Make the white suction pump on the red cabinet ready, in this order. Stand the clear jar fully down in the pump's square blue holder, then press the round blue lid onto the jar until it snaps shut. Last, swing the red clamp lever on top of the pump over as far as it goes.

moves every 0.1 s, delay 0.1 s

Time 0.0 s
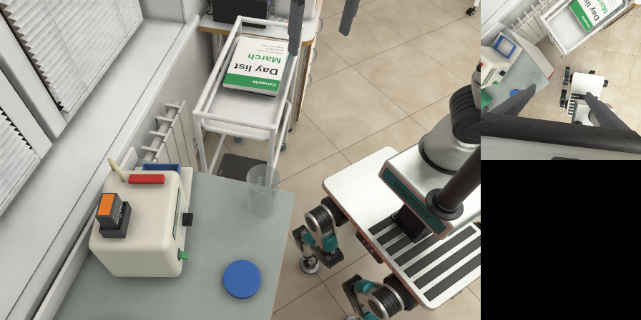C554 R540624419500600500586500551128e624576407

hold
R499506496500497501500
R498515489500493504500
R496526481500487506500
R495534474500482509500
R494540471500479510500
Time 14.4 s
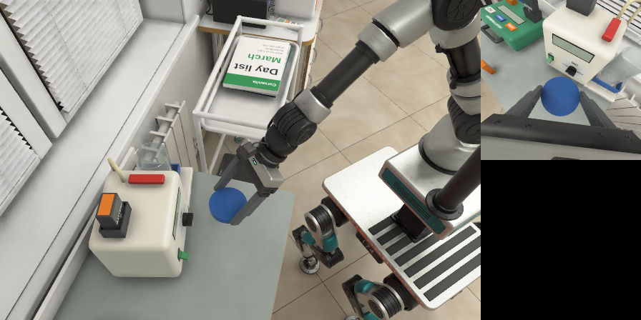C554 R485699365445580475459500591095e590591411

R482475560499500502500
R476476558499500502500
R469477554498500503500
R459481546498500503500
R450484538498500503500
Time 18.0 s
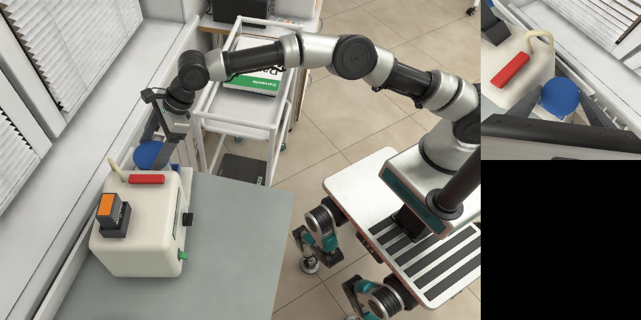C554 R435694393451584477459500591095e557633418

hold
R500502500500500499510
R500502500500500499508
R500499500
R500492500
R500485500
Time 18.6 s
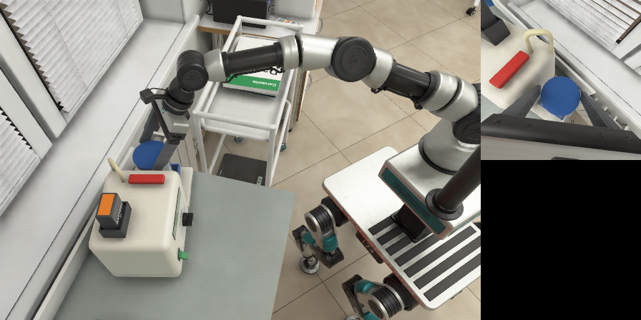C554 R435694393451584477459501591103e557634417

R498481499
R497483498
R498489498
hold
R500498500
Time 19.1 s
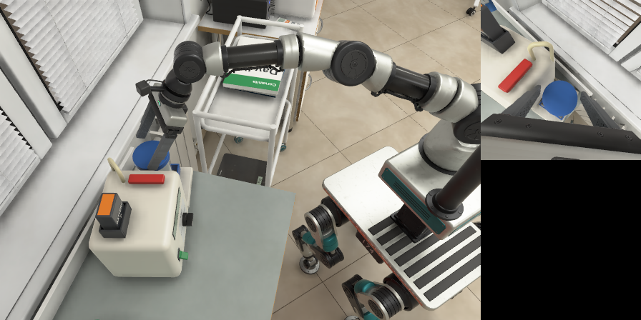C554 R434688393451584477459501591103e556634415

hold
R499500500500500500460
R500501500500500500460
R500501500500500500460
R500500500500500500460
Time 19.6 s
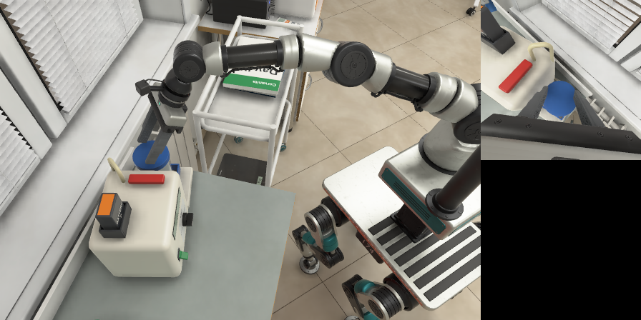C554 R434688393451584477459501591048e556635415

R500499500500500500460
R500500500500500500472
R500500500
hold
R500502500
R500507500
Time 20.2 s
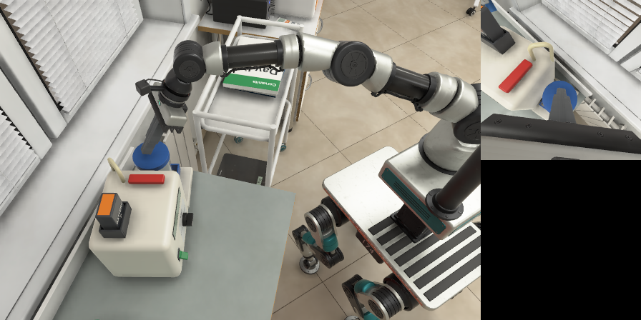C554 R434688393451584478459500591000e556635415

R500509500
R500509500
R500506500
hold
hold
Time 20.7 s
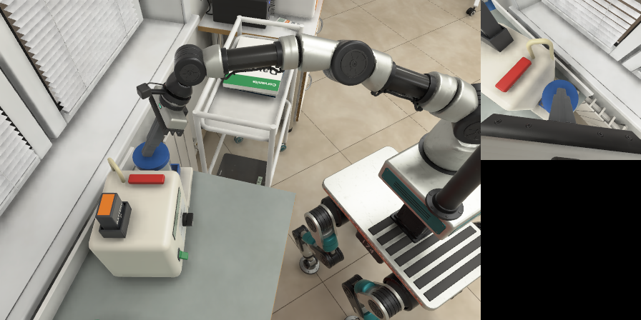C554 R434691393451584477459500591000e556634416

R500506500
R499509500
R499512500
R499515500
R499517500
R499517500
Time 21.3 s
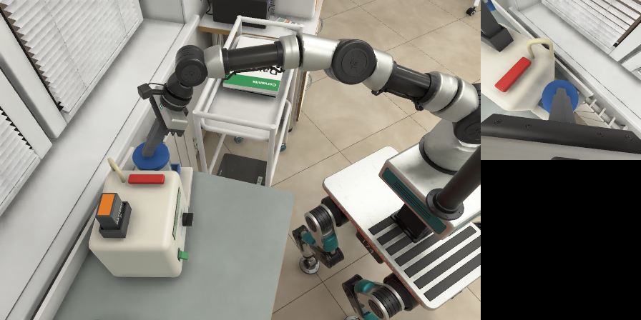C554 R434691393450584477459500591000e557634416

R499518499
R499517499
R500513500
R500509500
R500505500
R500502500
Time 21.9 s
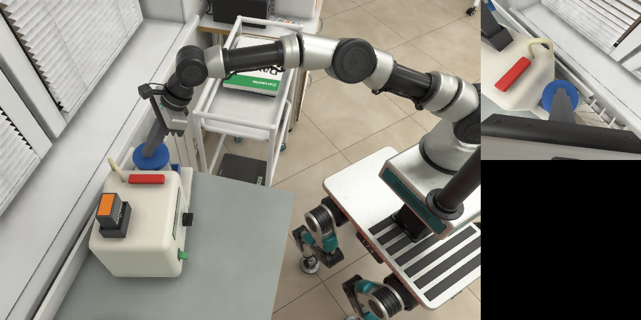C554 R434691393450584477459500591000e557634416

R500501500
hold
hold
R503488500
R506476498
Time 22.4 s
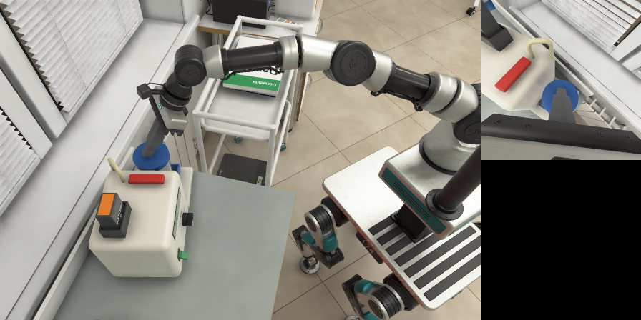C554 R434691393451584477459501591000e556634415

R509467489
R510469477
R509475466
R508480460
R509485458
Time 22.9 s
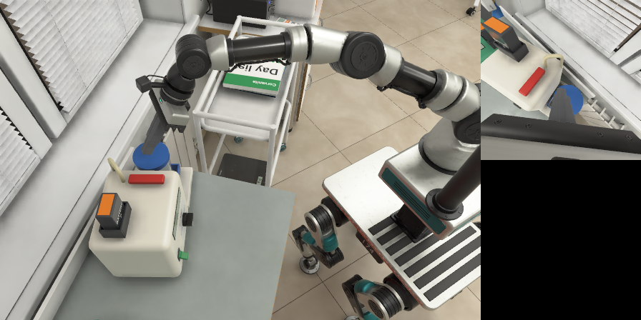C554 R438678383451584478459500591000e559626411

R509489457
R510492456e506489486
R511494455
R511498457
R510501460
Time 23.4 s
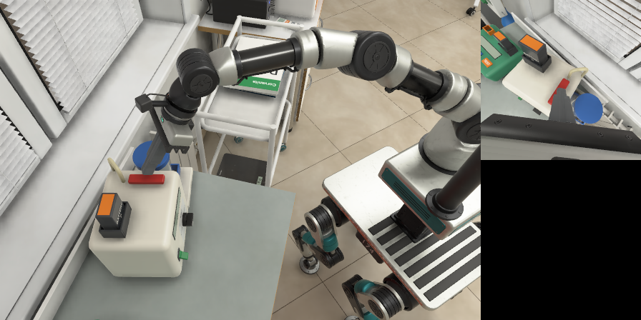C554 R442675364451584478459500591000e562621404

R507510472
R504518486
R503517505
R503512517
R503505525
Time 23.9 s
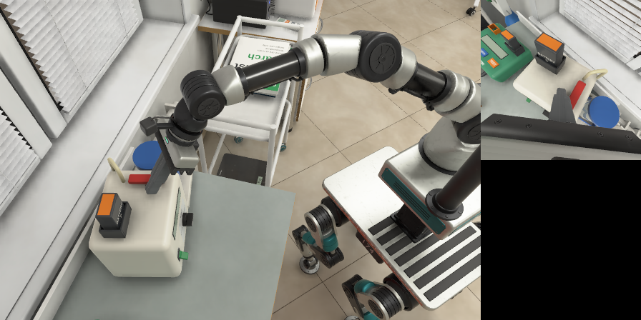C554 R445680360451584478459500591000e563619404

R503502528
R500502530
R498501529
R495500525
R494500522
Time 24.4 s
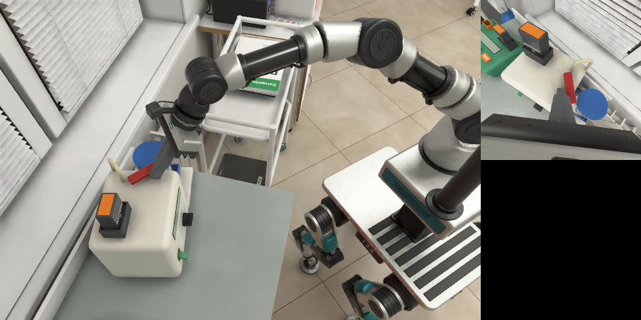C554 R445681371451584477459501591000e564618411

R495500514
R497501507
hold
hold
hold
R508493502
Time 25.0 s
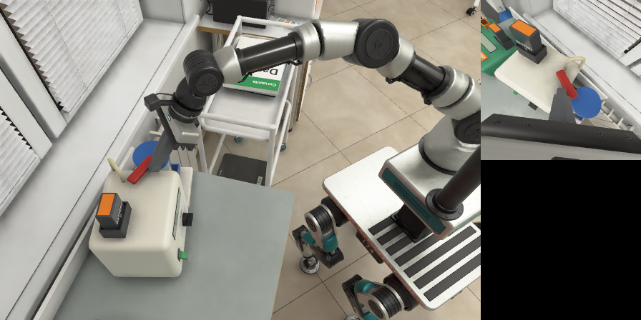C554 R443681374452584477458501591000e563619412

R519484501
R530470502
R536459501500500500540
R538454505500500500540
R537454507501500500540
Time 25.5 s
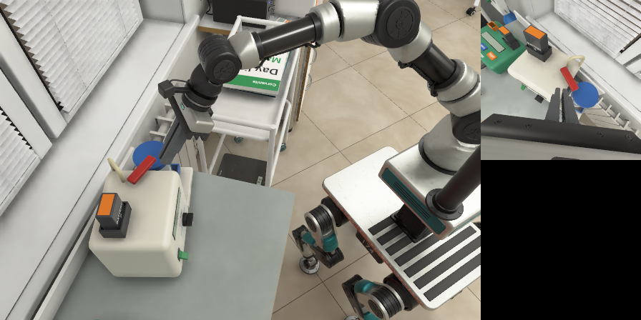C554 R455668375451584478459500591027e574605416

R532461505500499499540
R524471503500499499540
R513483502500500499540
R506492501500500500540
R502498500500500499522
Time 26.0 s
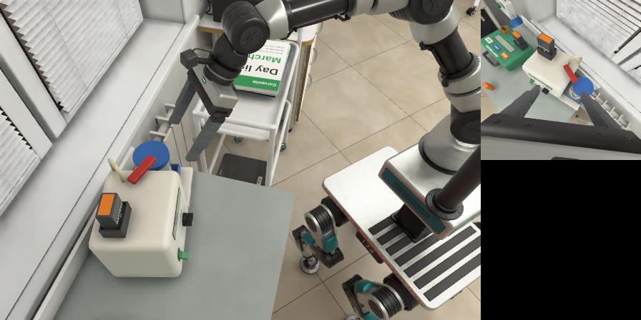C554 R464656377451584478459500591125e583596418

hold
hold
hold
hold
hold
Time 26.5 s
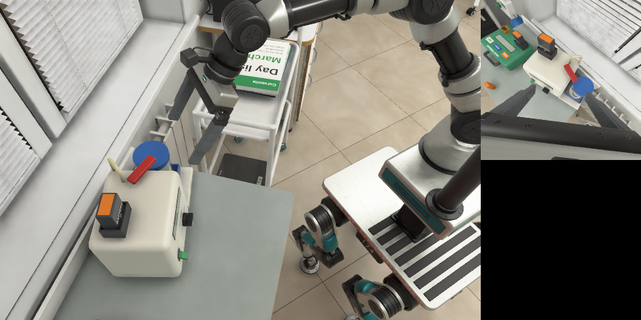C554 R464656377452585477458500591128e583597418

hold
hold
hold
hold
hold
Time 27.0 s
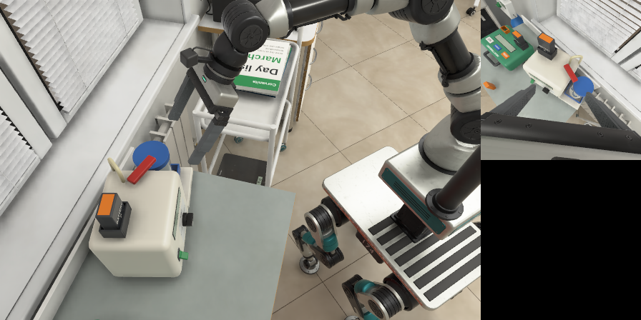C554 R464656377452585477458500591128e583597418

done
